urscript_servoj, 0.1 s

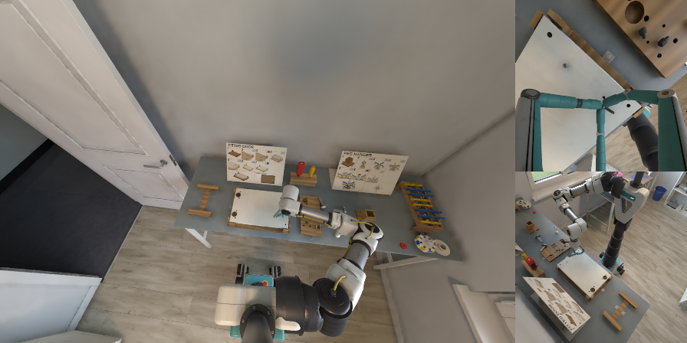R joints 59 46 -79 124 66 -90 -114, 455 -132 918, 0 3 -100, -99 -16 -1, 4, tips 0 -5 166, 9 4 167, -9 4 167. Torso joints 469. Base. Camera 50 -4 1984, 57 4 -82, 6 -100 0
servoj([1.0235, 0.8071, -1.3789, 2.1684, 1.1451, -1.5734, -1.9824])
rq_move(249)
set_thumb([0.000, -0.005, 0.166])
set_index([0.009, 0.004, 0.167])
set_middle([-0.009, 0.004, 0.167])
set_torso([0.469])
set_base([0.000, 0.000, 0.0000])

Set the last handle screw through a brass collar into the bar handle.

servoj([1.0262, 0.8090, -1.3734, 2.1711, 1.1520, -1.5760, -1.9731])
rq_move(255)
set_thumb([0.000, -0.006, 0.166])
set_index([0.006, 0.004, 0.166])
set_middle([-0.006, 0.004, 0.166])
set_base([0.000, 0.000, -0.0001])
